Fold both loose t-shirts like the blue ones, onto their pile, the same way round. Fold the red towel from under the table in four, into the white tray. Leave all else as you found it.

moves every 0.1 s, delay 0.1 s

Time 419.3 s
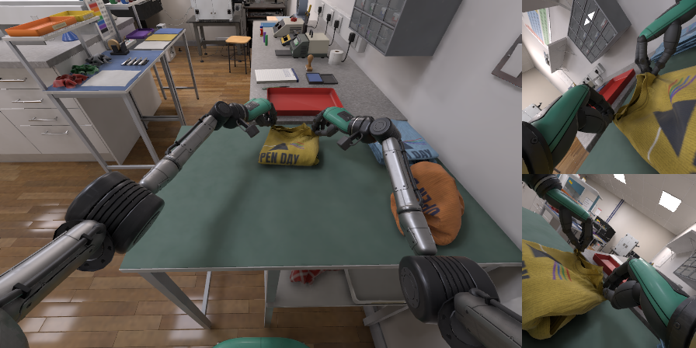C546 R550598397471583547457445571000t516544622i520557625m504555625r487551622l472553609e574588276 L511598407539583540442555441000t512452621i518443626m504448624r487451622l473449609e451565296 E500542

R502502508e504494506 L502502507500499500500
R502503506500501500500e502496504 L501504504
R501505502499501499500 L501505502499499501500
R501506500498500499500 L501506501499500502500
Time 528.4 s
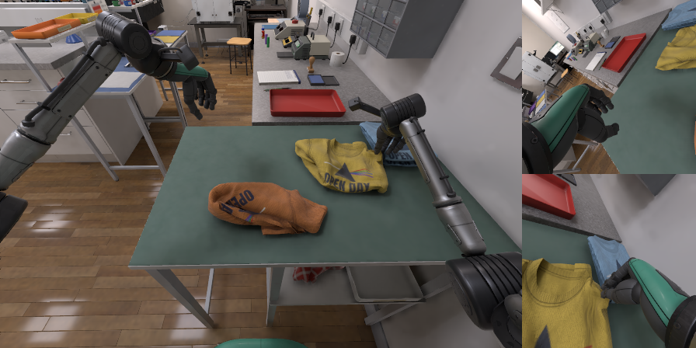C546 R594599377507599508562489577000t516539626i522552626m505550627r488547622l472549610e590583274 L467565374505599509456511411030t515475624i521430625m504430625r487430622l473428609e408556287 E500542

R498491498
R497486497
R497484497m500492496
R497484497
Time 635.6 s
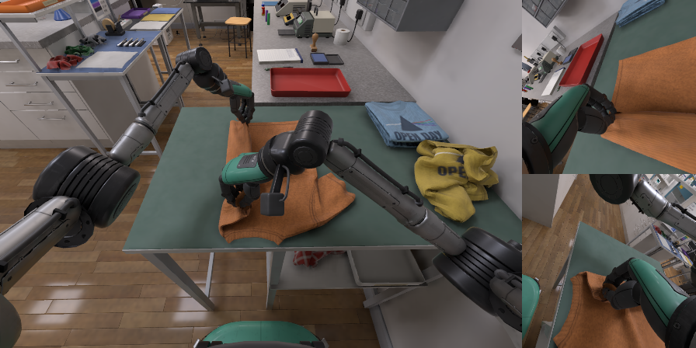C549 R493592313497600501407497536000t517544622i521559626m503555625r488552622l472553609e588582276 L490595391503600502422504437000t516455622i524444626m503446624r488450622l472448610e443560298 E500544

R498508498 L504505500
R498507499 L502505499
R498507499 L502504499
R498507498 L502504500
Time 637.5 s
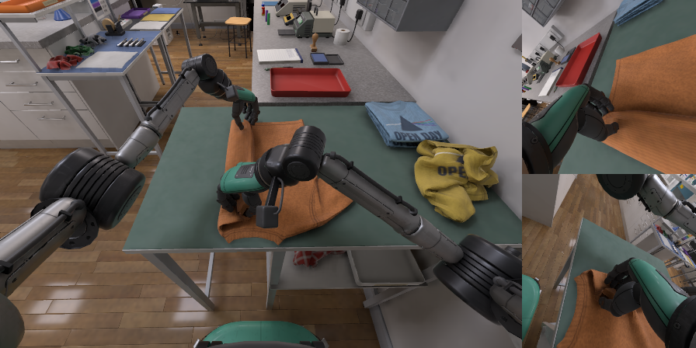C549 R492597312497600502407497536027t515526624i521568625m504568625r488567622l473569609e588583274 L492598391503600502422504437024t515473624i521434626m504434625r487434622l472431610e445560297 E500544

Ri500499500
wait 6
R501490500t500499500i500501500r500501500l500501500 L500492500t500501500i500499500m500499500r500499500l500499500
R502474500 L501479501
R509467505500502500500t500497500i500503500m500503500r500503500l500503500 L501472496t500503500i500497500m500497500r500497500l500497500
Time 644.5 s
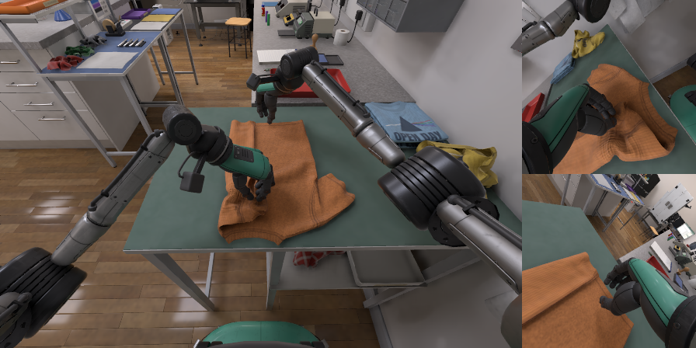C549 R507591391499600503452497587024t515528624i521566625m504566625r487567622l472569609e564560298 L501596321503600500401503487004t515463625i521444625m504444626r487444622l473442610e420586270 E500544

L510500500
L507500500
L503500500
hold
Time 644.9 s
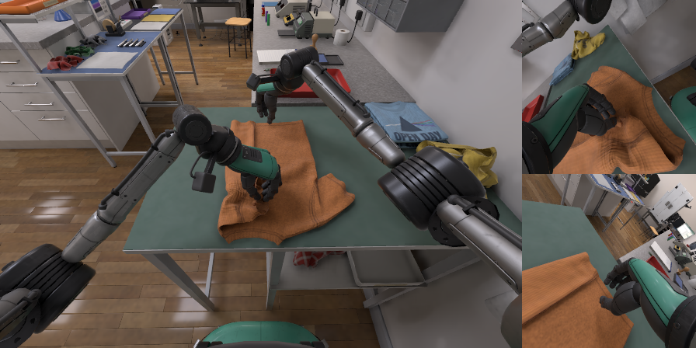C549 R507591391499600503452497587024t515528624i521566625m504566625r487567622l472569609e564560298 L504596321503600500401503487004t515463625i521444625m504444626r487444622l473442610e422586271 E500544

hold
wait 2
Le496498502
Le487489507
Le479480510
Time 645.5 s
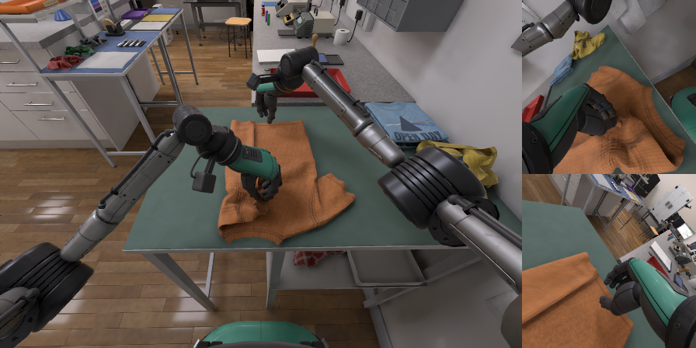C549 R507591390499600503452497587024t515528624i521566625m504566625r487567622l472569609e564560298 L504596320503600501401503487004t515463625i521444625m504444626r487444622l473442610e420584273 E500544

Le477475511
R500500500 Le480475510
hold
hold
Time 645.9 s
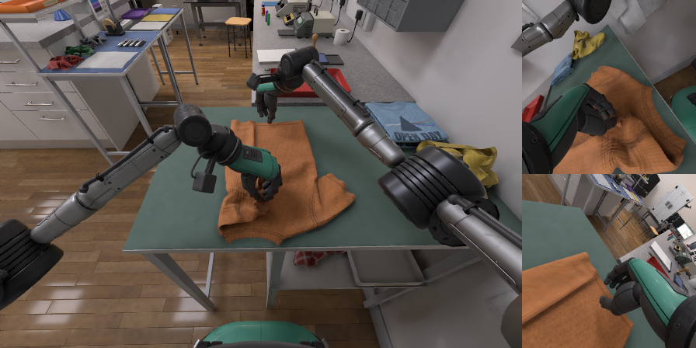C549 R507591391499600503452497587024t515528624i521566625m504566625r487567622l472569609e564560298 L504596321503600501401503487004t515463625i521444625m504444626r487444622l473442610e413576276 E500544

Le498498501
hold
hold
hold
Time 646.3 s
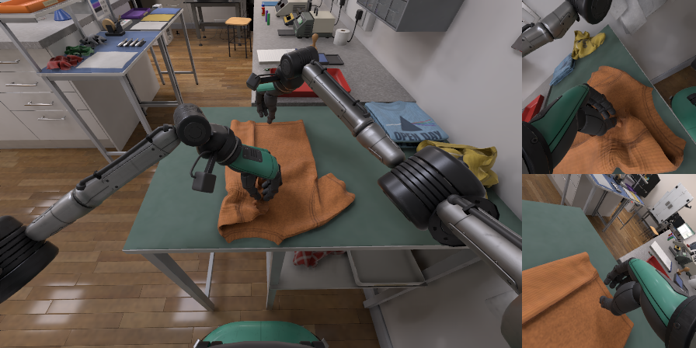C549 R507591391499600503452497587024t515528624i521566625m504566625r487567622l472569609e564560298 L504596321503600501401503487004t515463625i521444625m504444626r487444622l473442610e412574277 E500544

hold
L504502499
L507504499500499499500
L509504499500498499500
L509504499500498500500
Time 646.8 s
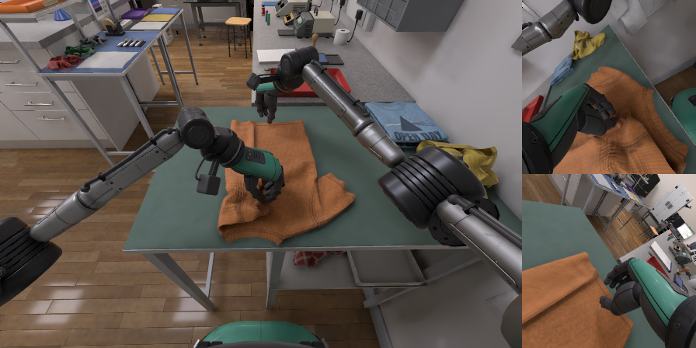C549 R507591391499600503452497587024t515528624i521566625m504566625r487567622l472569609e564560298 L506597320504600500401504486004t515463625i521444625m504444626r487444622l473442610e412575277 E500544

L509503499500498500500
L509502500
L509501500
L509501500
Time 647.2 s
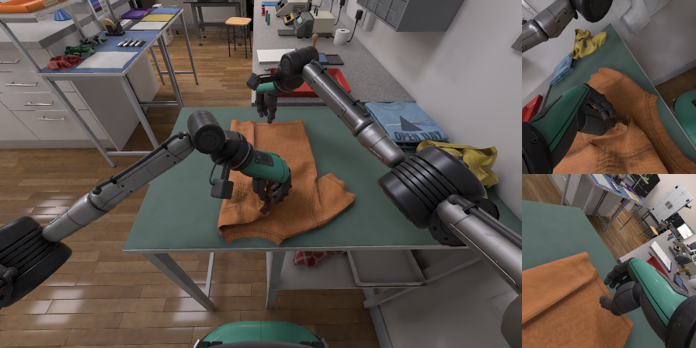C549 R507591391499600503452497587024t515528624i521566625m504566625r487567622l472569609e564560298 L510599320504600500401504484004t515463625i521444625m504444626r487444622l473442610e415576278 E500544

L510501500
L510501500
L508501500
L508501500
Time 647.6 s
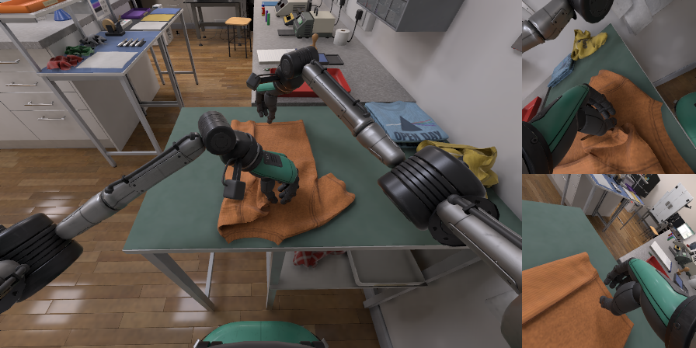C549 R507591391499600503452497587024t515528624i521566625m504566625r487567622l472569609e564560298 L514599320504600500401504484004t515463625i521444625m504444626r487444622l473442610e419577280 E500544

L507501500
L507501499
L508500499
L507500500
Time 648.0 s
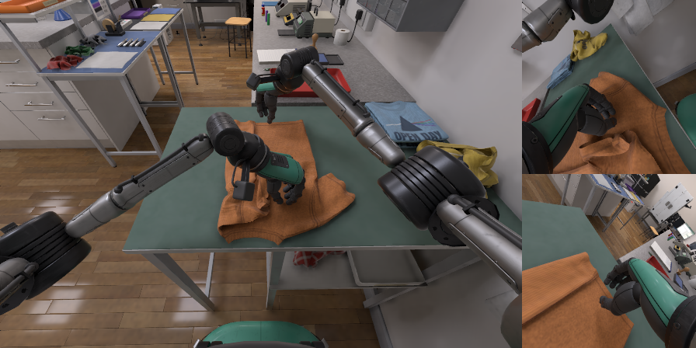C549 R507591391499600503452497587024t515528624i521566625m504566625r487567622l472569609e564560298 L518600320504600500401504484004t515463625i521444625m504444626r487444622l473442610e422577281 E500544

L504500500
hold
hold
hold
R499506499 L500501500
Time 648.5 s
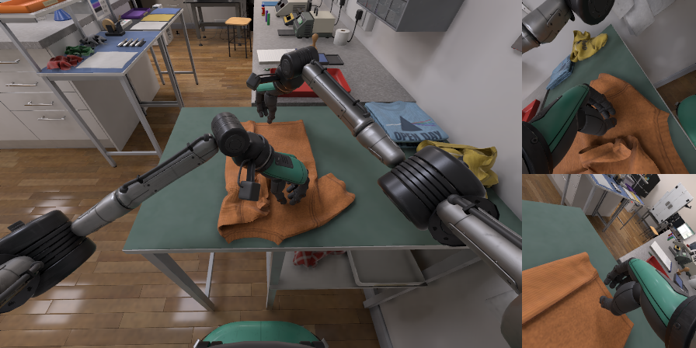C549 R507591391499600503452497587024t515528624i521566625m504566625r487567622l472569609e564560298 L519600320504600501401504484004t515463625i521444625m504444626r487444622l473442610e423577281 E500544

R498512498 L500502500
R497514498500499500500 L500502499
R497513498 L500502499
R498511498
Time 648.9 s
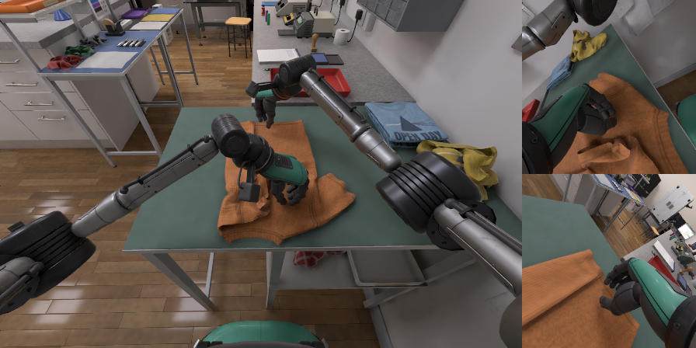C549 R506597390499600503451497587024t515528624i521566625m504566625r487567622l472569609e563562297 L519601320504600501401504484004t515463625i521444625m504444626r487444622l473442610e423578281 E500544

R499508499
R500507500
R500506500
R500504501
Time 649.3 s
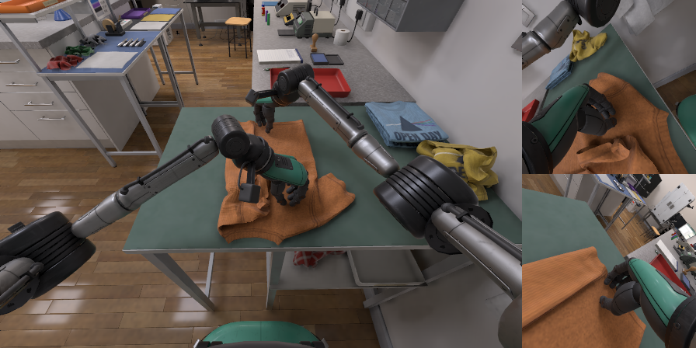C549 R506600390499600503451496587024t515528624i521566625m504566625r487567622l472569609e563564296 L519601320504600501401504484004t515463625i521444625m504444626r487444622l473442610e423578281 E500544

R500501503
R500500504
R500500504
R500500504 L500500500
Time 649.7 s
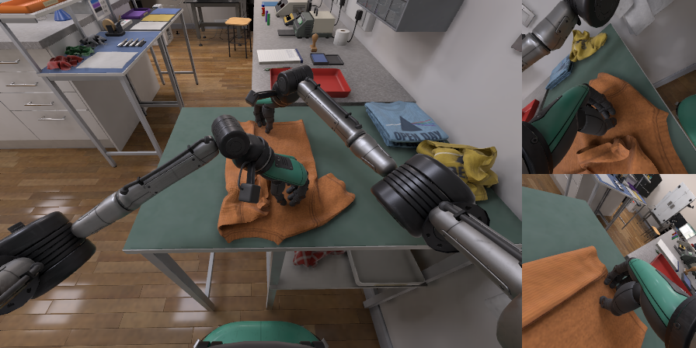C549 R506600391498600503451497587024t515527624i521566625m504566625r487567622l472569609e562563297 L519601320504600501401504484004t515463625i521444625m504444626r487444622l473442610e423578281 E500544

R499500504
R499500505
R499500505
R500500505
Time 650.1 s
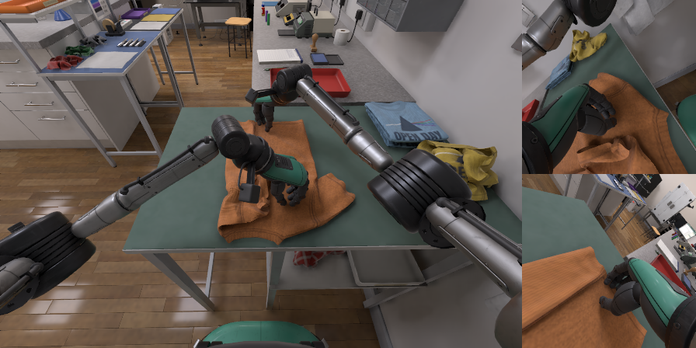C549 R506600393498600503451497587024t515527624i521566625m504566625r487567622l472569609e560561297 L519601320504600501401504484004t515463625i521444625m504444626r487444622l473442610e423578281 E500544

R500500505
hold
hold
hold
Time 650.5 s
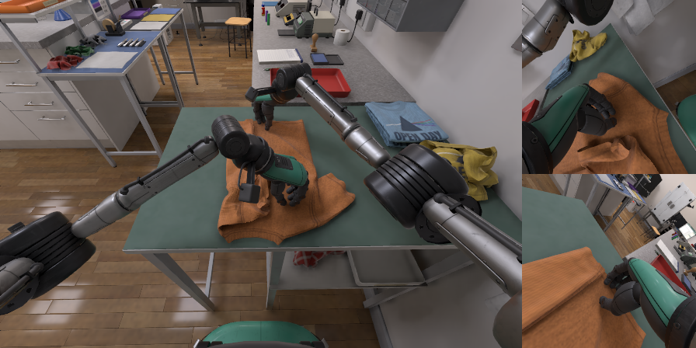C549 R506600395499600503451497587023t515527624i521566625m504566625r487567622l472569609e558559298 L519601320504600501401504484004t515463625i521444625m504444626r487444622l473442610e423578281 E500544

Rt500502500
hold
R499500500
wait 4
R501488500t500499500i500502500m500502500r500502500l500501500 L501486500t500501500i500499500m500499500r500499500l500498500
R503477499500499501500t500497500i500503500m500503500r500503500l500502500 L505473500t500502500i500498500m500498500r500497500l500497500
R512479499500496501500t500492500i500507500m500507500r500507500l500506500 L516475501500501500500t500508500i500492500m500492500r500492500l500494500
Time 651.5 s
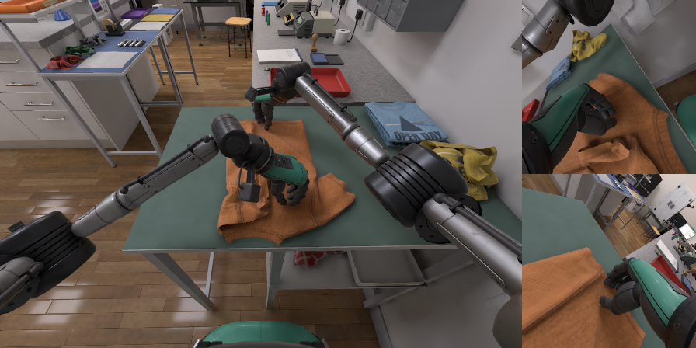C549 R506599394499600503451497587024t515528624i521566625m504567625r487567622l472569609e558559298 L519599320504600500401504484004t515463625i521444625m504444626r487443622l473441610e423577281 E500544

R521488499500492500500l500506500 L526485502500502500500t500512500i500488500m500488500r501492499l501493500
R526492500499489500500t500496500 L531489503500503500500r500491500l500492500
R526492500499489500500 L531489504r500493500l499493500
R524492500500489500500 L531489503500502500500
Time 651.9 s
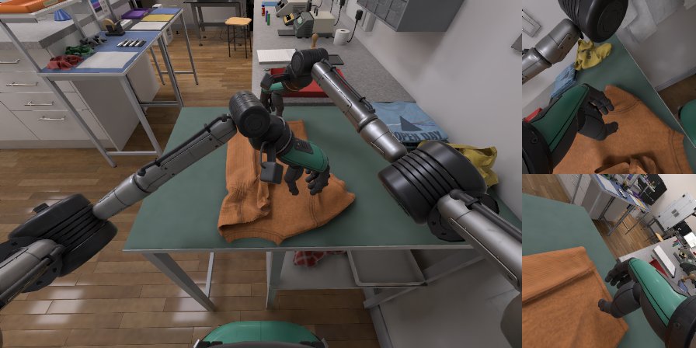C549 R514592394498600503440497580038t515521624i521573625m504573625r487574622l472576609e565557299 L530590321504600500401504487027t514474625i521432625m504432625r488433621l473432610e435573289 E500544

R525493500500489500500t500499500i500501500m500501500r500501500l500501500 L531491503500502500500
R527498499500488500500 L533497503501503500500t501505500i500496500m500496500r500496500l500495500
R531504499500486500500 L536504503501503500500
R532508499499485500500 L537507504500503499500
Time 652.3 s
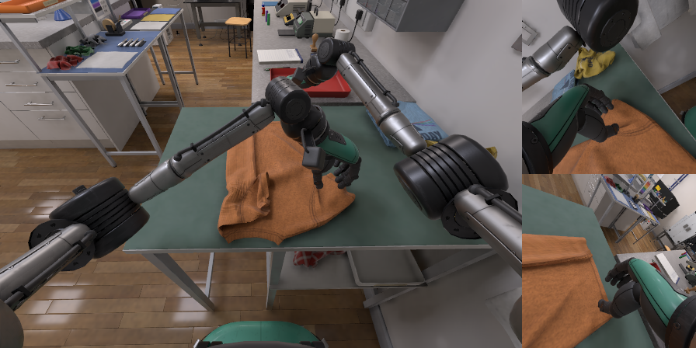C549 R526590394497600503427496568039t515520624i521574625m504574625r487575622l472577609e570555299 L545588323503600500400503491033t515477625i521429625m504429626r488428622l472426610e449570293 E500544

R529507500499486500500 L534507504500503499500t500501500e527490504
R517505499500492500500 L521504502501502500500e515491504
R505501499 Le504496502
hold
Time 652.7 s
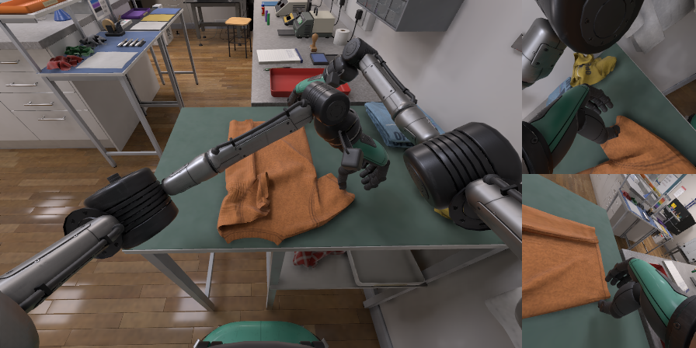C549 R536593394496600502417496555039t515520624i521574625m504574625r487575622l472577609e570552300 L556590324503600500400503495037t515480625i521427625m504427626r488426622l472425610e457566294 E500544

L499499500500500499500
hold
L500502500
R500504500 L500507500
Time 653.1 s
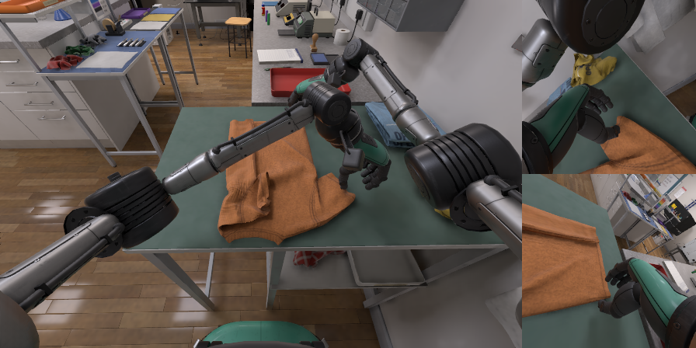C549 R536593394497600502417496556039t515520624i521574625m504574625r487575622l472577609e570552300 L556590324504600500400504495037t515480625i521427625m504427626r488427622l472425610e457566294 E500544

R500508500 L500512500
R500510500 L500515501
R500510501 L500515501
R500510500 L501513501
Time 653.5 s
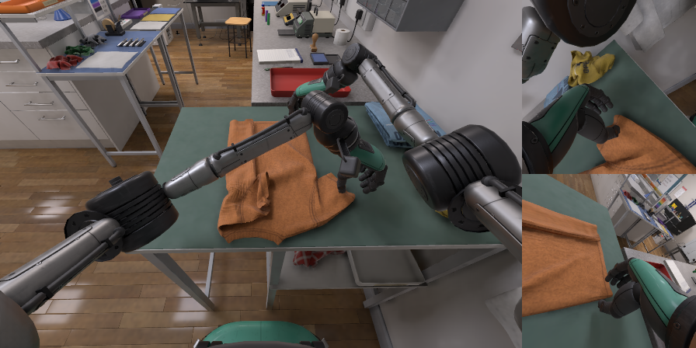C549 R536596394497600502417496556039t515520624i521574625m504574625r487575622l472577609e569552300 L556596325504600500400504495037t515480625i521427625m504427626r488427622l472425610e457569293 E500544

R500509500 L500511500
R500509500 L500509499
R500507500 L500508499
R500505500 L500505500
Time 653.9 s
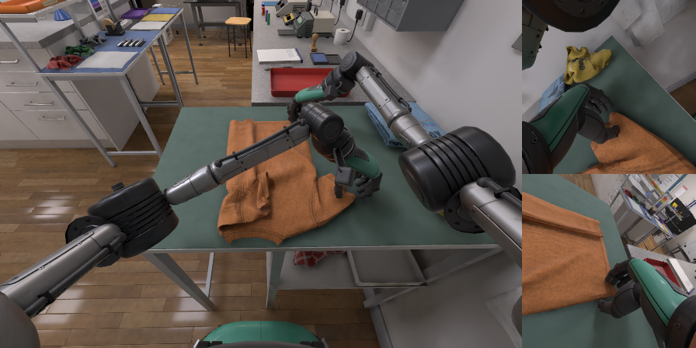C549 R536600394497600502417496556039t515520624i521574625m504574625r487575622l472577609e568553300 L556600325504600500400504495037t515480625i521427625m504427626r488427622l472425610e456570292 E500544

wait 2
R500502500
Rt500502500i500498500m500498500r500498500l500498500 Lt500498500i500502500m500502500r500502500l500502500
Rt501504500i500499500m500499500r500495500l500495500 Lt500495499r500506500l500506500
Rt501509499i500496500m500498500l500495500 Lt500498500r500502500l500501500
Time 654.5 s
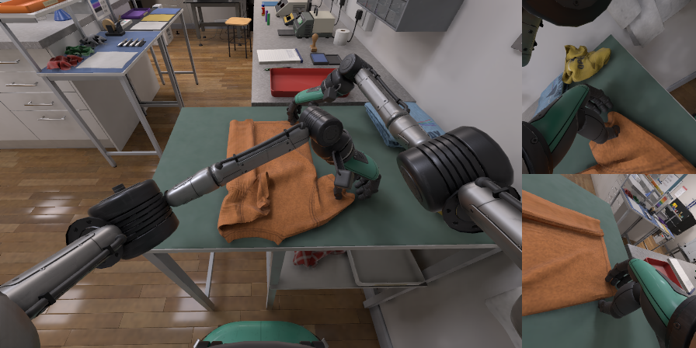C549 R536601394497600502417496556039t515519624i521574625m504574625r487574622l472576609e568553300 L557601325504600500400504495037t515479625i521428625m504427626r488427622l472425610e456571292 E500544

Rt501515497i500494499m500497499r500496500l500496500 Lt500495500i500501500r500505500l500504500
Rt501515497i500494499m500496499 Lt500498500i500502500m500502500r500501500l500500499
Rt501514496i500492498m500494499r500497500l500497500 L499500500t500497500r500504500l500505500
Rt501511497i500492498m500494499r500497500l500497500 Lt500492498i500504499m500504499r500504500l500504500
